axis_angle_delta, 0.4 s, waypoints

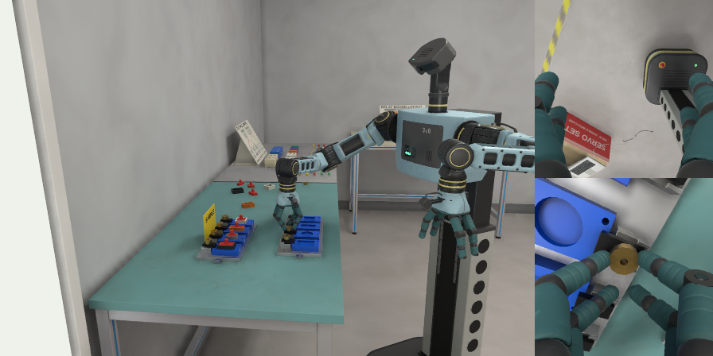R 532 -210 60, 1 -1 -100, 100 -10 1, 21, tips 19 -18 131, 19 19 131, -19 12 130, -19 -13 130. L 373 399 199, 0 0 -100, 0 -100 0, 112, tips 19 66 131, 19 -66 131, -19 -66 131, -19 66 131. Base. Camera 1130 1126 621, -35 -90 -25, -93 37 -3

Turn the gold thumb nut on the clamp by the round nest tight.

right position: -1.6 1.3 -0.1; rotation: 0.01 0.00 -1.00 65.8; gripper: 0.6; thumb: 0.0 0.6 -0.2; index: -0.1 -1.0 -0.3; middle: 0.0 -0.3 -0.1; ring: 0.0 0.3 -0.1
left position: 0.0 0.0 0.0; rotation: 0.99 0.09 -0.07 0.1
base: 0.0 0.0 0.0
